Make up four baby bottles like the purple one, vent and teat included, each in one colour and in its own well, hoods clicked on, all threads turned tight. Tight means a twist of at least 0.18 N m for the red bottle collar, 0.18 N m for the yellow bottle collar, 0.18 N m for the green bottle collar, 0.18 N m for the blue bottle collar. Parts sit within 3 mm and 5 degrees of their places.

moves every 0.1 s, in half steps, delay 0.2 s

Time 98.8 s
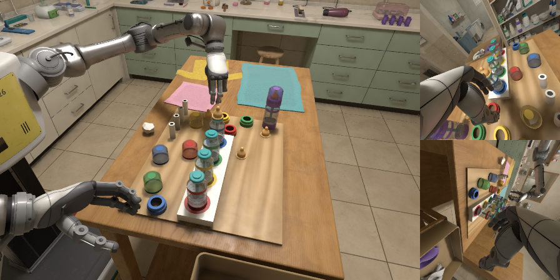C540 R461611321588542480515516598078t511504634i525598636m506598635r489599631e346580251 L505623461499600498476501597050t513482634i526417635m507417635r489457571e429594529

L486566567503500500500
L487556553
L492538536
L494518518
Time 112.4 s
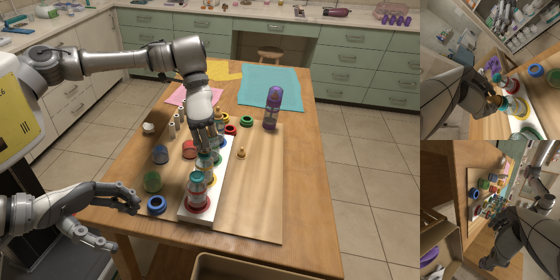C540 R460611321588542479515516598078t511504634i525598636m506598635r489599631e346580251 L499613385524597502494500600016t516465634i526433635m507435635r489453560e459596486

L500500503492500507500t500489497
L500502506488500510500t500489497
L501506507491500508500t500489497
L500508503t500489497
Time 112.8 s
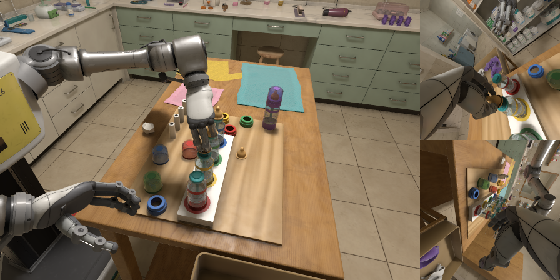C540 R460611321588542479515516598078t511504634i525598636m506598635r489599631e346580251 L499613385521598498494503600016t516465634i526433635m507435635r489453560e458597487

L498512501t500489497
L497514500t500489497i499506498
L498510501t500489497
Lt500489497
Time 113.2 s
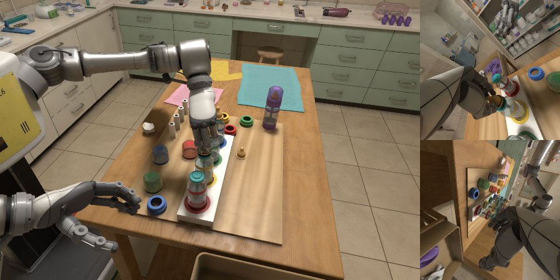C540 R460611321588542479515516598078t511504634i525598636m506598635r489599631e346580251 L499616386519598496494506600016t516465634i526433635m507435635r489453560e458599488

Lt500489497
Lt500489497
Lt500492498i499504499m500504499
Lt500497500i500501500m500501500
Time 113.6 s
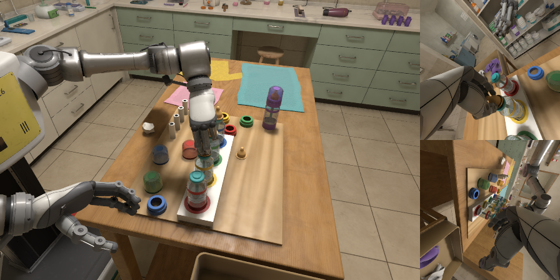C540 R460611321588542479515516598078t511504634i525598636m506598635r489599631e346580251 L499616386519598496494506600015t516465634i526433635m507435635r489453560e458599488

L497500503500502500500t500501500i500499500m500499500
hold
L498500501500498500500t500501500i500499500m500499500
Lt500501500m500499500
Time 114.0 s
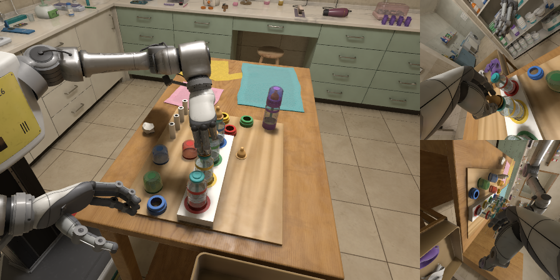C540 R460611321588542479515516598078t511504634i525598636m506598635r489599631e346580251 L499616386519598495495506600018t516466634i526431636m507434635r489453560e458599488

L498496501t500503500i500497500m500497500
L498478501t499507500i500493500m500492500r500501503
L501458504t498511500i500490500m500488500r500501506
L514444520500500503500t498512500i500489500m500488500
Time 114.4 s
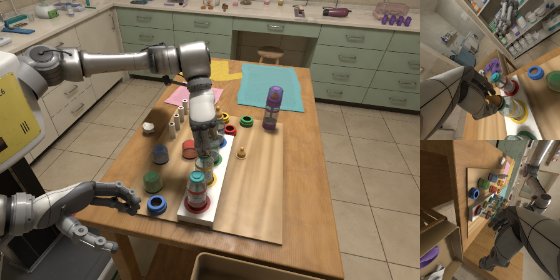C540 R460611321588542479515516598078t511504634i525598636m506598635r489599631e346580251 L499616386519598496494506600022t515468634i526429636m507431635r489453560e458599488

L531446536501500507500m500491500r500501506
L551484554502500509500r500502505
L563530564503500510500r500502504
L565560566503500510500t500501500r500501503
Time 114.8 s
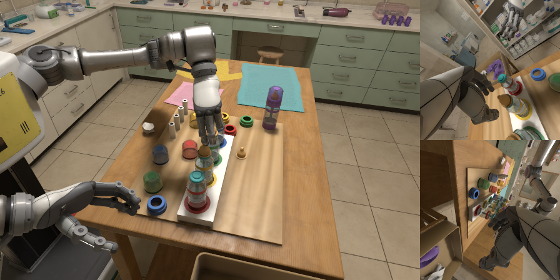C540 R460611321588542479515516598078t511504634i525598636m506598635r489599631e346580251 L504606391516599496494505600047t513481634i526418636m507418635r489455568e458593488

L559570563502500509500
L555576558502500509500
L554576557502500509500
L553576555504500507500
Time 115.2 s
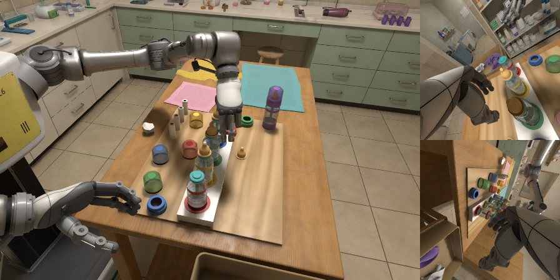C540 R461611321588542479515516598078t511504634i525598636m506598635r489599631e346580251 L518619404508600498494503600049t513482634i526417636m507417635r489456571e457599490

L551574554504500507500
L539562543502500506500
L527546532501500504500e507508478
L512522516e507502484
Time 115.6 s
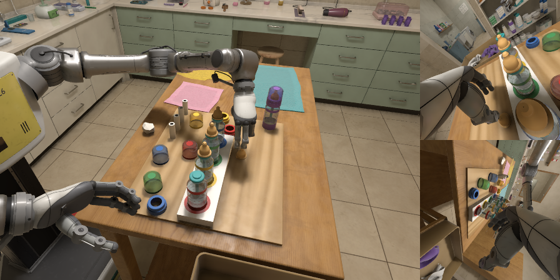C540 R461611321588542479515516598078t511504634i525598636m506598635r489599631e346580251 L529636416501600499494501600049t513482634i526417636m507417635r489456571e458604486

L502504506e503496492
Le502500493
hold
hold
